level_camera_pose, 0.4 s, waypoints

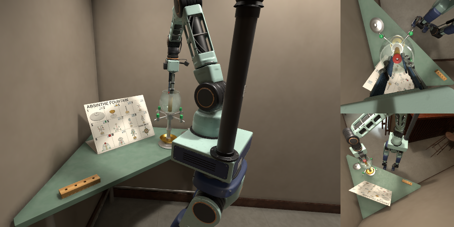R 19 297 1182, 0 100 0, 16 0 -99, 28. Base. Camera 658, 2 35 94, 100 -5 0
R505574546500600500516500401028 B500500500

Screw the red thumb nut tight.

R505574546500600500440500420001
